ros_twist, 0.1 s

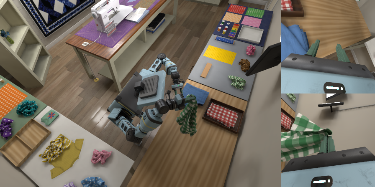R 570 -47 707, 69 71 -10, 0 13 99, 2. L 422 269 217, 53 -58 -62, -55 -79 27, 55. Base. Camera 602 -644 1576, -33 46 -82, 87 49 -8

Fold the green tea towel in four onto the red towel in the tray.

right_twist: {linear: {x: 0.000, y: 0.000, z: 0.000}, angular: {x: 0.00, y: 0.00, z: 0.00}}
right_gripper: {position: 0.001}
left_twist: {linear: {x: 0.027, y: -0.026, z: 0.064}, angular: {x: -0.44, y: 0.21, z: 0.07}}
left_gripper: {position: 0.055}
cmd_vel: {linear: {x: 0.000, y: 0.000}, angular: {z: 0.00}}
